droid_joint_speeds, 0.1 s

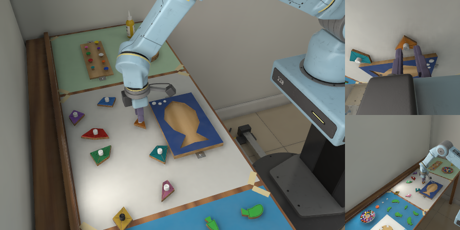R joints 2 58 -10 89 4 40 -30, 626 -82 37, -1 0 -100, 0 -100 0, 22. Torso joints 539. Base. Camera 774 637 690, -24 -71 -67, -94 33 -1

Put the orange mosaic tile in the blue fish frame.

[0.01, 0.05, 0.01, -0.01, 0.02, -0.05, 0.01, 0.69, 0.000, 0.000, 0.000, 0.00]
